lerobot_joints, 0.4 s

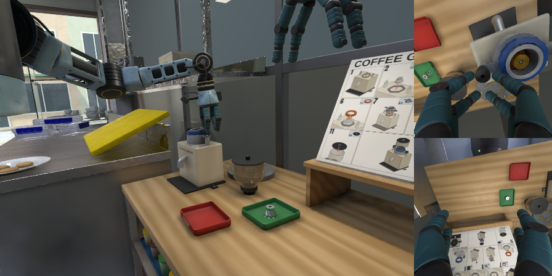R joints 98 12 -74 57 -93 109 136, 565 -78 389, 0 0 -100, 0 100 0, 112, tips 19 -66 131, 19 66 131, -19 66 131, -19 -66 131. L joints 60 51 -50 78 -112 95 98, 558 365 207, 8 -2 -100, 18 98 0, 28, tips 19 22 131, 19 -22 131, -19 -11 128, -19 12 128. Torso joints 738. Base. Camera 256 -387 324, 35 92 -18, 93 -36 -6
{"right_j1.pos": 98.3, "right_j2.pos": 11.8, "right_j3.pos": -74.3, "right_j4.pos": 56.9, "right_j5.pos": -92.7, "right_j6.pos": 109.0, "right_j7.pos": 135.8, "right_grip.pos": 100, "right_thumb_x.pos": 18.6, "right_thumb_y.pos": -65.8, "right_thumb_z.pos": 131.2, "right_index_x.pos": 18.6, "right_index_y.pos": 65.7, "right_index_z.pos": 131.2, "right_middle_x.pos": -18.6, "right_middle_y.pos": 65.7, "right_middle_z.pos": 131.2, "right_ring_x.pos": -18.6, "right_ring_y.pos": -65.7, "right_ring_z.pos": 131.2, "left_j1.pos": 59.6, "left_j2.pos": 51.2, "left_j3.pos": -50.3, "left_j4.pos": 77.7, "left_j5.pos": -112.3, "left_j6.pos": 95.2, "left_j7.pos": 97.6, "left_grip.pos": 25, "left_thumb_x.pos": 18.9, "left_thumb_y.pos": 22.4, "left_thumb_z.pos": 130.7, "left_index_x.pos": 18.6, "left_index_y.pos": -22.1, "left_index_z.pos": 131.3, "left_middle_x.pos": -18.6, "left_middle_y.pos": -11.5, "left_middle_z.pos": 128.1, "left_ring_x.pos": -18.6, "left_ring_y.pos": 12.2, "left_ring_z.pos": 127.9, "t1.pos": 738.2, "forward.pos": 0.0, "left.pos": 0.0, "turn_left.pos": 0.0}

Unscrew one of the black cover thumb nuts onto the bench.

{"right_j1.pos": 98.3, "right_j2.pos": 11.8, "right_j3.pos": -74.3, "right_j4.pos": 56.9, "right_j5.pos": -92.7, "right_j6.pos": 109.0, "right_j7.pos": 135.8, "right_grip.pos": 100, "right_thumb_x.pos": 18.6, "right_thumb_y.pos": -65.8, "right_thumb_z.pos": 131.2, "right_index_x.pos": 18.6, "right_index_y.pos": 65.7, "right_index_z.pos": 131.2, "right_middle_x.pos": -18.6, "right_middle_y.pos": 65.7, "right_middle_z.pos": 131.2, "right_ring_x.pos": -18.6, "right_ring_y.pos": -65.7, "right_ring_z.pos": 131.2, "left_j1.pos": 61.7, "left_j2.pos": 52.1, "left_j3.pos": -53.8, "left_j4.pos": 77.6, "left_j5.pos": -106.1, "left_j6.pos": 95.5, "left_j7.pos": 42.1, "left_grip.pos": 28, "left_thumb_x.pos": 19.0, "left_thumb_y.pos": 23.5, "left_thumb_z.pos": 130.6, "left_index_x.pos": 18.6, "left_index_y.pos": -24.5, "left_index_z.pos": 131.4, "left_middle_x.pos": -18.6, "left_middle_y.pos": -23.1, "left_middle_z.pos": 130.9, "left_ring_x.pos": -18.6, "left_ring_y.pos": 21.8, "left_ring_z.pos": 130.4, "t1.pos": 738.1, "forward.pos": -0.1, "left.pos": 0.0, "turn_left.pos": 0.0}
